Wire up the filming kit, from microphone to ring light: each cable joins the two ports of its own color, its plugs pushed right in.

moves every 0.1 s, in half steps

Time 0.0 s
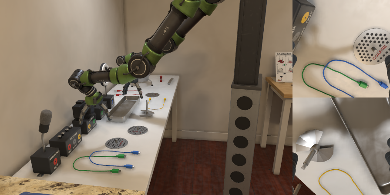C518 R472628648499600500420499560126t500425646i512574647m488574647e532542622 L427628547495600503596504529126t500575645i512426647m488426647e492551512

R502498499t500501500i500499500m500499500 L502498499t500499500i500501500m500501500
R504500501501498502500t500509500i500491500m500491500 L501500498503504505500t500491500i500509500m500509500
R505504504504496507500t500512500i500488500m500488500 L497504497507508512500t500488500i500512500m500512500
R505510510510492517500t500511500i500489500m500489500 L487510496514520525500t500489500i500511500m500511500
R506516516515486527500t500510499i500490499m500490499 L476516495520532539500t500489500i500511500m500511500
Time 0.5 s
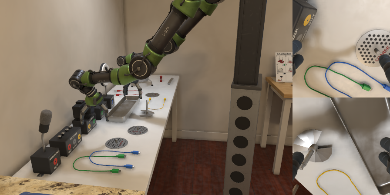C518 R472629649496600501419496558109t500436646i512562647m488562647e534544622 L426629547491599506596508526110t500564646i512437647m488437647e494553511

R505518520520482533500t500511500i500489500m500489500 L470516495523544550500t500489500i500511500m500511500
R506514523523478536500t500511500i500489500m500489500 L468514495523552557500t500489500i500511500m500511500
R508508521525476536500t500512500i500488500m500488500 L474510495520558560500t500489500i500511500m500511500
R513502518525474535500t500511500i500489500m500489500 L483506493518560559500t500489500i500511500m500511500
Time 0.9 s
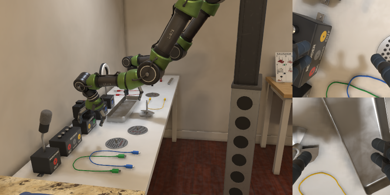C518 R472631652478597510416476548085t500448646i512550647m488550647e545554617 L420631547468592523595532504086t500552646i512449647m488449647e503558507

R518494516526474533500t500511500i500489500m500489500 L496502491512564558500t500489500i500511500m500511500
R526486512526474531500t500511500i500488500m500488500 L508498488508566557500t500489500i500511500m500511500
R531478509528474531500t500512500i500488500m500488500 L521496485503568555500t500489500i500512500m500512500
R538472505529474529500t500512500i500488500m500488500 L532496482497568553500t500488500i500512500m500512500
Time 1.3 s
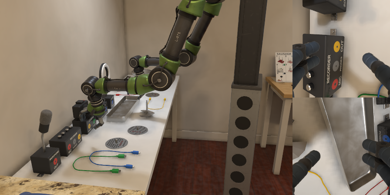C518 R474630655460590519416456532058t500462646i512537647m488537647e558561610 L420631546453578542577559477060t500539646i512462647m488462647e515563502

R543466502529472527500t500512500i500488500m500488500 L544498479492570550500t500488500i500512500m500512500
R549460498531472524500t500505499i500496499m500496499 L553500476488570549500t500498500i500501500m500501500
R552454494531472522500t500519494i500485496m500485496 L564502475485570546500t500487497i500510498m500510498
R555448491530474519500t500504499i500497499m500497499 L571504473481570542500t500495500i500505500m500505500
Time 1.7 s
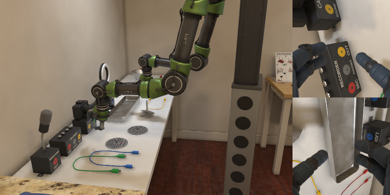C518 R481624655445580525420441511036t500473645i512526646m488526646e573567602 L427631543452568556546573450042t500530646i512470647m488470647e528567498

R551450490527478516500t500518495i500486497m500486497 L566504474482560534500t500486496i500511497m500511497
R542458491519484512500t500496503i500503502m500503502 L554504478484546527500t500474489i500521493m500521493
R527472493514490508500t500510497i500492498m500492498 L536502485489530516500t500494499i500504499m500504499
R514486496507494504500t500491503i500505502m500505502 L521502492493516508500t500509503i500495502m500495502
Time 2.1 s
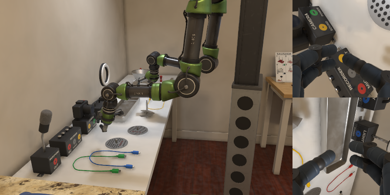C518 R487617654437572528424435496020t500482644i512520645m488520645e585568596 L436631539458566563518574435003t500508639i512487642m488487642e538568495

hold
L504500499
R502498499 Lt500504501
hold
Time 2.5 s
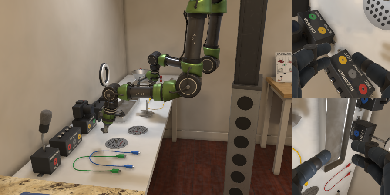C518 R487617654436571528425435494029t500476645i512523646m488523646e586568596 L437632539459566563515573433030t500524645i512477646m488477646e540568494

L502498499
hold
hold
R502500499 L502498499
hold
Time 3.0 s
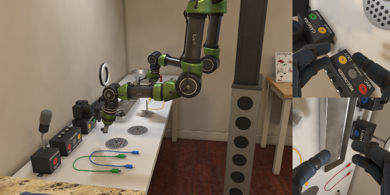C518 R488617654436571528425435494030t500476645i512523646m488523646e586568596 L437632539459566563515573433031t500525645i512477646m488477646e540568494

hold
hold
L502498499 B500499499
B503494496
B507485490
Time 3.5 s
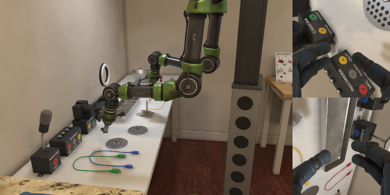C518 R488616654436571529425435494030t500476645i512523646m488523646e587568596 L437632540460566563515573433031t500525645i512477646m488477646e540568495

R503500503 B512474483
B515463475
B519454469
B522446464
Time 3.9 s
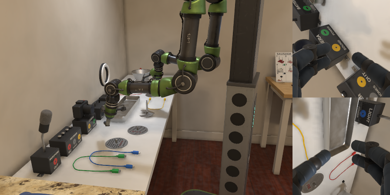C518 R497616675438571533424435499030t500476645i512523646m488523646e591568611 L438632564464566566510573433031t500525645i512477646m488477646e538568513

B525441461
B526437458
B526435457
B526435456
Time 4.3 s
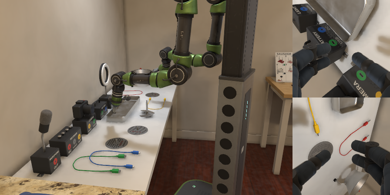C518 R515617712442571540425435508030t500476645i512523646m488523646e602568637 L444632609472566569502573432031t500525645i512477646m488477646e537568546

B525436457
B524440459
B522445463
B520452468
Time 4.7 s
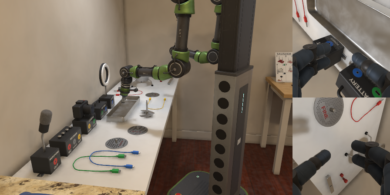C518 R539617747447571546426435517030t500476645i512523646m488523646e616568661 L456631652480566572494573432031t500525645i512477646m488477646e541568578

B517460473
B513470480
B509481487
B504492494
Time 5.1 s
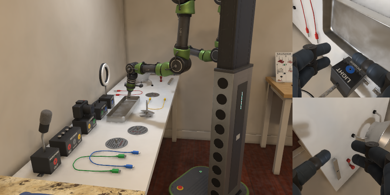C518 R553617764450571549428434522030t500476645i512523646m488523646e624568673 L464631675484566573490573432031t500525645i512477646m488477646e544568595

hold
hold
hold
hold
